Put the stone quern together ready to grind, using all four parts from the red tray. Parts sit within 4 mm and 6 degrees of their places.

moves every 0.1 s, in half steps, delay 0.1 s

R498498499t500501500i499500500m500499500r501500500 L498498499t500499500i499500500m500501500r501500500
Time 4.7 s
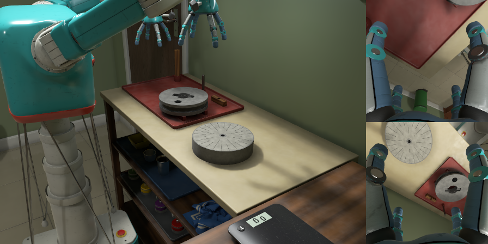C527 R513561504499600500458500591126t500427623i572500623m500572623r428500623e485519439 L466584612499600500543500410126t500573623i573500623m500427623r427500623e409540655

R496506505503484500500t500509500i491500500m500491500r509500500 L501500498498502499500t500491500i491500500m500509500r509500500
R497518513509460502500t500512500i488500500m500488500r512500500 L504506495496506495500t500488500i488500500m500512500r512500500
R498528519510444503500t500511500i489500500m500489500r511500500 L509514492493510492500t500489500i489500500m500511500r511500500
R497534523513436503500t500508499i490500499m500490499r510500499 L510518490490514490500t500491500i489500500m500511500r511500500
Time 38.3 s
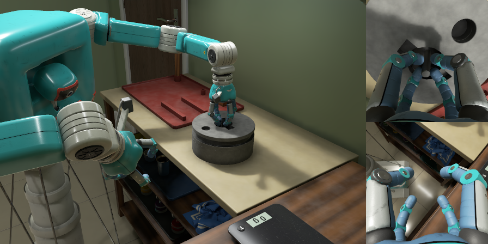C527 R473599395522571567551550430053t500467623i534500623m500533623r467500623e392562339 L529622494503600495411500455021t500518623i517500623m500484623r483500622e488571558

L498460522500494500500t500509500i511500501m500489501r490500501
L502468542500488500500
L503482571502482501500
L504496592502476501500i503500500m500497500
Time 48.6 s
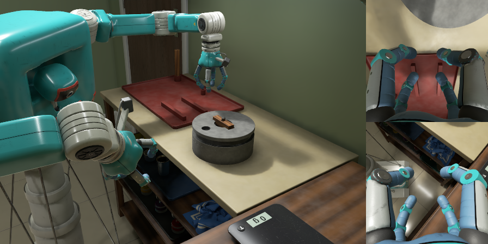C527 R473599395522571567551550430053t500467623i534500623m500533623r467500623e392563339 L520605532500600500473500404043t500528623i529500623m500472623r471500623e479562588

L476486603
L475488604
L475488604
L476488603502500501500
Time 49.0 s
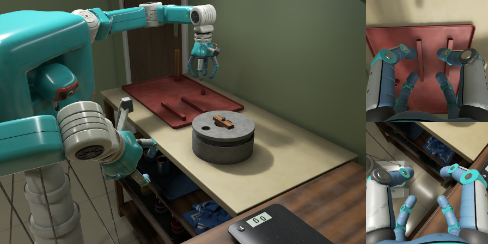C527 R473599395522571567551550430053t500467623i534500623m500533623r467500623e392563339 L515603555500600500473500404043t500528623i529500623m500472623r471500623e466557605

L476490603
L476490603
L475490604
L475490604
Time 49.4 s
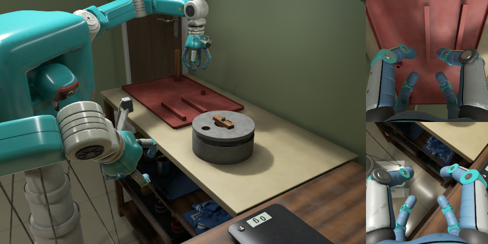C527 R473599395522571567551550430053t500467623i534500623m500533623r467500623e392563339 L509601577500600500473500404043t500528623i529500623m500472623r471500623e451548616

L475490604
L475492604
L475492604
L476494603
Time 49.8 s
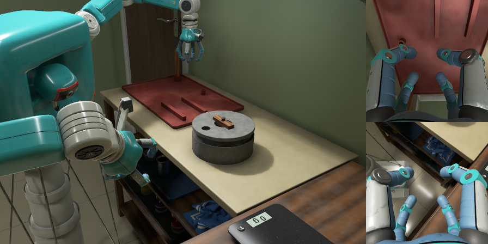C527 R473599395522571567551550430053t500467623i534500623m500533623r467500623e392563339 L504599600500600500473500404043t500528623i529500623m500472623r471500623e437536620

L475494604502500501500
L475494604
L475494604
L473496603
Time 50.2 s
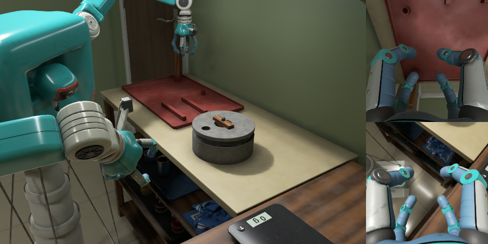C527 R473599395522571567551550430053t500467623i534500623m500533623r467500623e392563339 L499598622500600500473500404043t500528623i529500623m500472623r471500623e429528619

L475496604
L476498603
L474500602
L476500600502500501500
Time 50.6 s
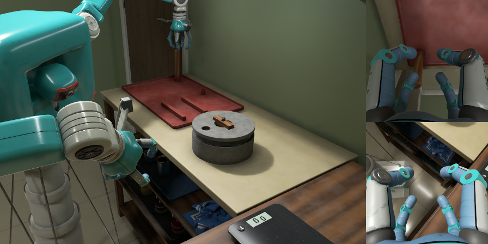C527 R473599395522571567551550430053t500467623i534500623m500533623r467500623e392563339 L493598645500600500473500404043t500528623i529500623m500472623r471500623e428527619

L478502587
L483506565
L489506540
L495502516
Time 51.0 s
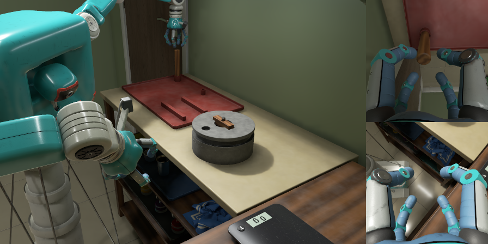C527 R473599395522571567551550430053t500467623i534500623m500533623r467500623e392563339 L489599662500600500473500404043t500528623i529500623m500472623r471500623e431532620

hold
hold
hold
L504512498
L508526496
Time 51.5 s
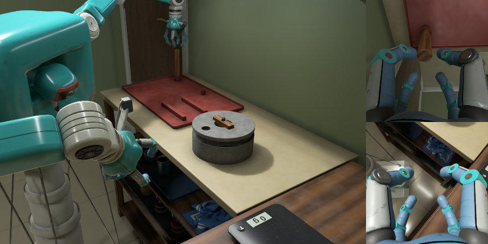C527 R472599395522571567551550430053t500467623i534500623m500533623r467500623e392562339 L489600663500600500473500404043t500528623i529500623m500472623r471500623e432533621

L507540498
L503546500
L500550500
L498548499
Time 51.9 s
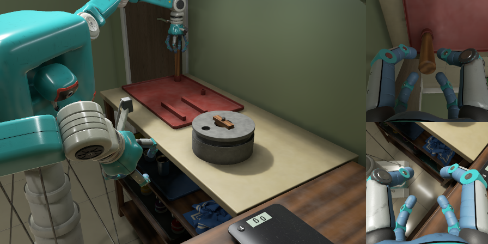C527 R473599395522571567551550430053t500467623i534500623m500533623r467500623e392563339 L490608662500600500473500404043t500528623i529500623m500472623r471500623e434537621

L498542499
L497534500
L499518502
hold
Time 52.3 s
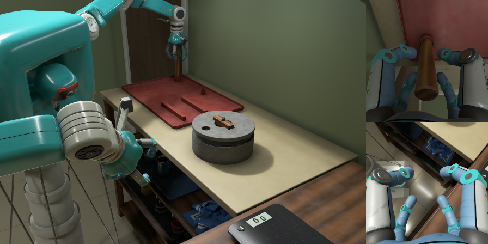C527 R473599395522571567551550430053t500467623i534500623m500533623r467500623e392563339 L490618662500600500473500404043t500528623i529500623m500472623r471500623e435541622

hold
Lt500497500i496500500m500504500r503500500
Lt500489500i489500500m500511500r511500500
Lt500489500i489500500m500511500
L498498499t500496500i493500500m500507500r510500500
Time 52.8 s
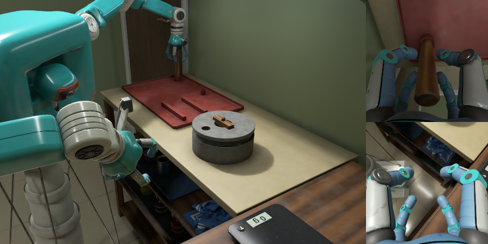C527 R473599395522571567551550430053t500467623i534500623m500533623r467500623e392563339 L490618662500600501473500404040t500526623i527500623m500473623r472500623e435541622

Lt500496500i495500500m500505500r504500500
Lt500496499i495500498m500506498r505500498
Lt500488495i485500492m500516492r514500493
Lt500484491i477500486m500524486r522500487
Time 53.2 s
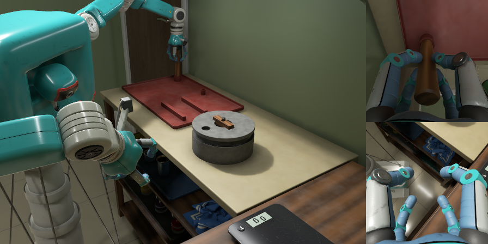C527 R472599395522571567551550430053t500467623i534500623m500533623r467500623e392563339 L490618662500600501473501404023t500518623i518500623m500481623r481500623e435541622

Lt500484491
L499498502t500486492i480500489m500521488r520500489
Lr519500489
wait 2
L500476500
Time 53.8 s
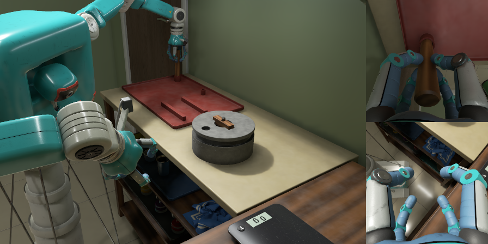C527 R473599395522571567551550430053t500467623i534500623m500533623r467500623e392563339 L490619662500600500473500404020t500516622i516500622m500483622r483500622e435541622

L500456500
L498442499
L501438493
L504446465t500484491i477500487m500524485r522500487
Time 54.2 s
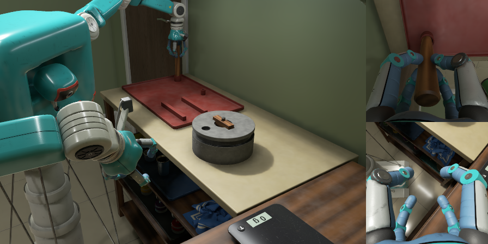C527 R473599395522571567551550430053t500467623i534500623m500533623r467500623e392563339 L490611662500600501473501404020t500516622i516500622m500483622r483500622e434538621

L507460435t500481489i475500484m500527482r525500484
L510470412t500480487i472500482m500529480r528500482
L512476400
L513482396t500482489i476500485m500526484r524500485e481478495
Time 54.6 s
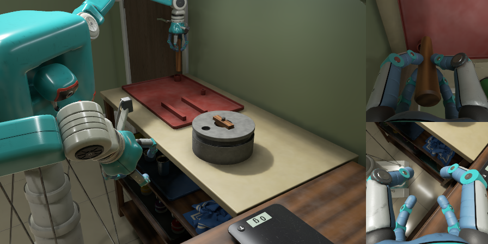C527 R472599395522571567551550430053t500467623i534500623m500533623r467500623e392563339 L492602650500600501473501404020t500516622i516500622m500483622r483500622e429529619

L514484394498500499500t500486492i481500489m500521488r519500489
L514484394i480500489m500522487r520500489
L513484396t500485492
L514486394i479500488
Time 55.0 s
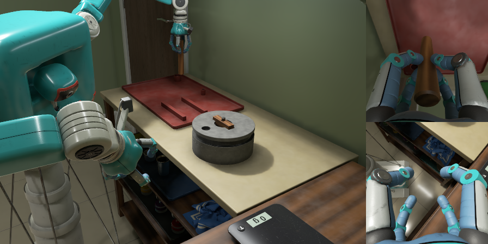C527 R473599395522571567551550430053t500467623i534500623m500533623r467500623e392562339 L495599627500600501473501404020t500516622i516500622m500483622r483500622e426525618

L514488394
L513488396
L511488395t500482489i476499485m500525484r523499485
L512488393498500499500t500480488i474499483m500528482r526499483
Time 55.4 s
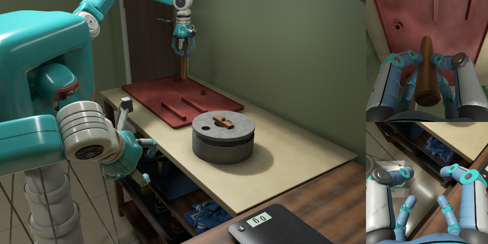C527 R473599395522571567551550430053t500467623i534500623m500533623r467500623e392562339 L498597603500600501473501404020t500516622i516500622m500483622r483500622e430528619

L514488394t500478486i471499480m500530479r529499481
L514488394
L514490394
L511490395e574556476
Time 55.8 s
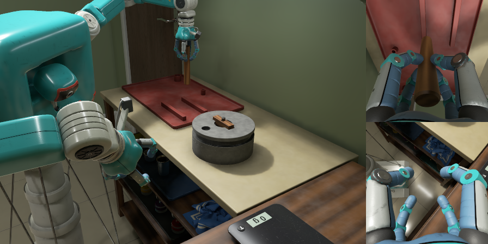C527 R472599395522571567551550430053t500467623i534500623m500533623r467500623e392562339 L501595580500600501473501404019t500516622i516500622m500483622r483500621e441539619

L512490393498498499500
L512490393
L511492395
L511492395
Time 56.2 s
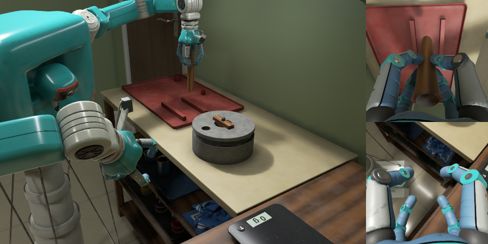C527 R473599395522571567551550430053t500467623i534500623m500533623r467500623e392562339 L504593557500600500474500404019t500516622i516500622m500483622r483500621e458551611

L511492395
L511492395e564504423
L511492395e558492419
L509492393e550480420
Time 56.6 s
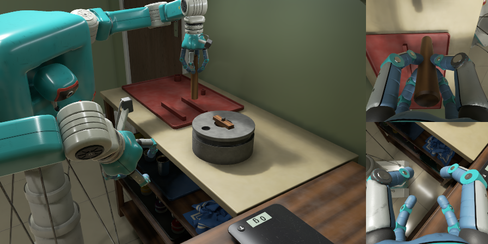C527 R473599395522571567551550430053t500467623i534500623m500533623r467500623e392562339 L507592534500600501474501404019t500516622i516500622m500483622r483500621e474556595

L511494395t500484491i478499488m499524486r521499488e546484412
L511494395i478499488m499524486r521499488
L511496395t500485491i480499489m499522487r520499489
L511498397i480499488m499522487r520499489
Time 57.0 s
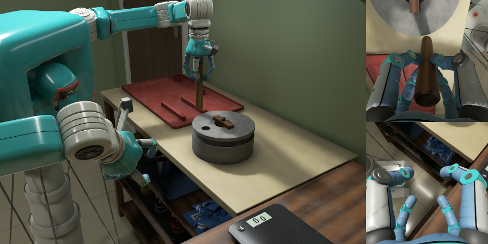C527 R473599395522571567551550430053t500467623i534500623m500533623r467500623e392562339 L510592510500600501474501403020t500516622i516500622m500483622r483500622e485553576

L509498403i480499488m499522487r520499489
L507502422
L505504445t500484491i479499488m499523486r520499488
L501502473i479499488m499523486r521499488
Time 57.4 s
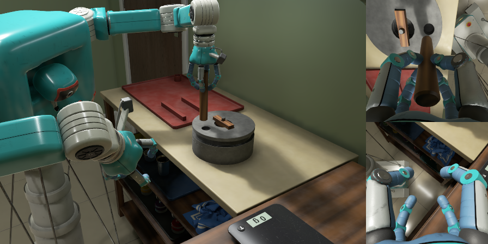C527 R473599395522571567551550430053t500467623i534500623m500533623r467500623e392562339 L513592490500600501474501403020t500516622i516500622m500483622r483500622e489553556

hold
hold
hold
L499498502
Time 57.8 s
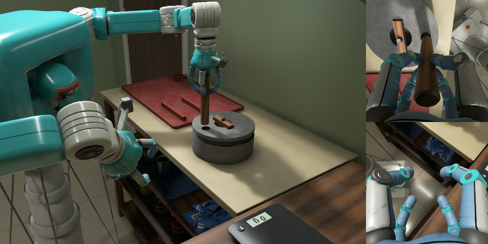C527 R473599395522571567551550430053t500467623i534500623m500533623r467500623e392562339 L513593486500600500474500403020t500516622i516500622m500483622r483500622e490554552

Li479499488m499523486r521499488
L499498502i479499488m499523486r521499488
Li479499488m499523486r520499488
Li479499488m499523486r520499488
Li479499488m499523487r520499489
Li479499488m499523486r521499488
L499498502i479499488m499523486r521499488
L502508501i479499488m499523486r520499488
L503518500i479499488m499523487r520499489
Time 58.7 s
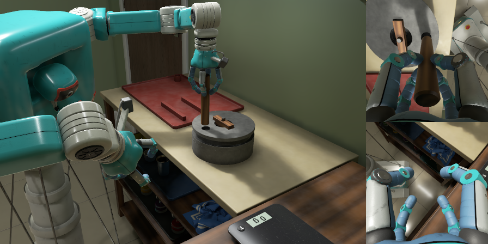C527 R473599395522571567551550430053t500467623i534500623m500533623r467500623e392562339 L514593486500600500474500404020t500516622i516500622m500483622r483500622e490554553

L501522498i479499488m499523487r520499489
L498524499i479499488m499523486r520499488
L497524500i479499488m499523486r520499489
L499524502i479499488m499523486r520499489
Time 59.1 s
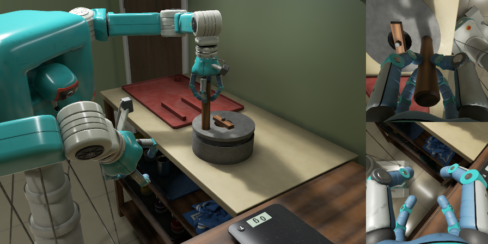C527 R473599395522571567551550430053t500467623i534500623m500533623r467500623e392562339 L514599486500600500474500403020t500516622i516500622m500483622r483500622e490556553

L499524502i479499488m499523486r520499489
L497522500i479498488m499523486r520498489
L497512500i479498488m499523486r520498489
Li479498488m499523486r520498489
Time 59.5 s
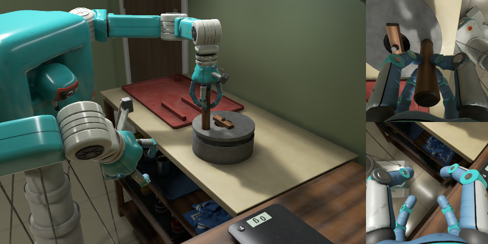C527 R473599395522571567551550430053t500467623i534500623m500533623r467500623e392562339 L514604486500600500474500403020t500516622i516500622m500483622r483500622e490559553

Lt500482489i476498486m499526484r523498486
Lt500479487i473499483m499529481r526499483
Lt500483490i478499487m499524485r522499487
L499500502t500494497i492500496m500509496r508500496
L499498502t500501500i501500500m500499500r499500500
Lt500502500i502500500m500498500r498500500
L497496500t500503500i503500500m500497500r497500500
L497494500t500504500i504500500m500496500r496500500
L498490499t500505500i505500500m500495500r495500500
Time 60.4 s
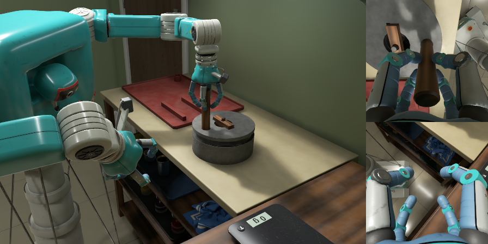C527 R473599395522571567551550430053t500467623i534500623m500533623r467500623e392562339 L514604486500600500474500403026t500519622i519500622m500480622r480500622e490559553

L500474500499500489500t500513501i513500501m500488501r487500501
L497458500498500476500t500520501i520500501m500481501r480500501
L494448501500500467500
L493444499500500464500i512500500m500488500
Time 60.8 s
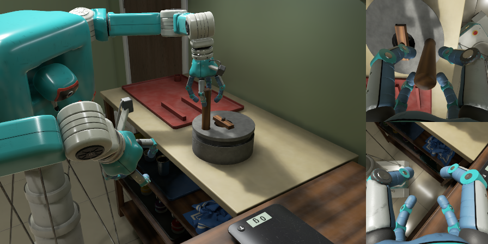C527 R473599395522571567551550430053t500467623i534500623m500533623r467500623e392562339 L514598486512599500474503403054t500534623i533500623m500467623r467500623e490556555

L487442500500500464500
L476448502500500467500
L449462501500500474500t500501500
L423478498501500483500e496460499
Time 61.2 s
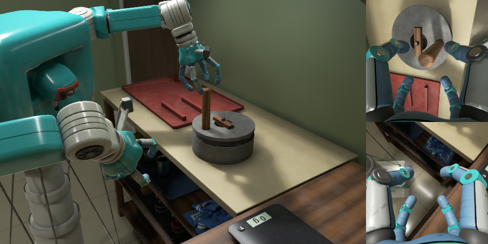C527 R473599395522571567551550430053t500467623i534500623m500533623r467500623e392562339 L511587486537593500476510403069t500541623i541500623m500459623r459500623e489549557

L407484499501500488500e493444492
L406486500500500490500e493446487
L420490501501500493500e496468482
L443494501500500497500e495474484
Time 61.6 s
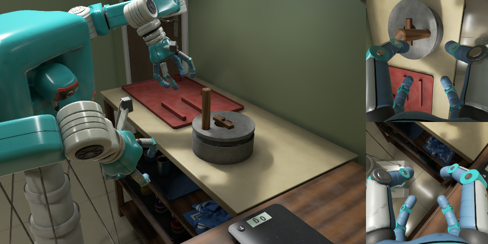C527 R473599395522571567552550430053t500467623i534500623m500533623r467500623e392562339 L494584486545589500477512404070t500542623i541500623m500459623r459500623e488539555

L472494501e495478494
L490496500500500500500e498492496
L497498500
hold
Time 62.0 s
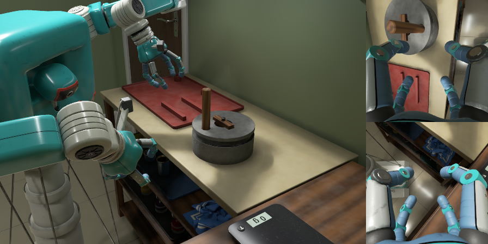C527 R473599395522571567551550430053t500467623i534500623m500533623r467500623e392562339 L487584486547588501477513404070t500542623i541500623m500459623r459500623e487535553

hold
hold
hold
hold
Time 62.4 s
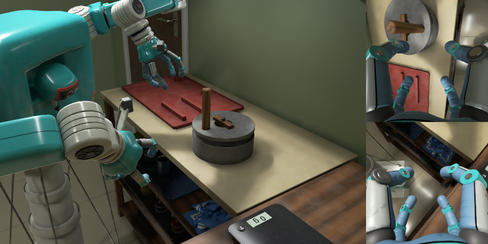C527 R473599395522571567551550430053t500467623i534500623m500533623r467500623e392562339 L487584486547588500477513404070t500542623i541500623m500459623r459500623e487535553

hold
hold
hold
hold
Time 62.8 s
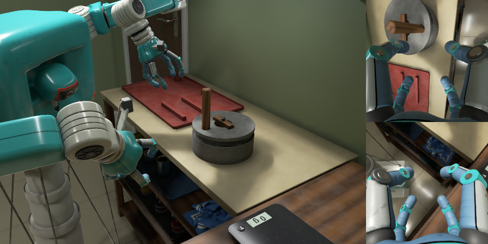C527 R473599395522571567551550430053t500467623i534500623m500533623r467500623e392562339 L487584486547588500477513404070t500542623i541500623m500459623r459500623e487535553

done
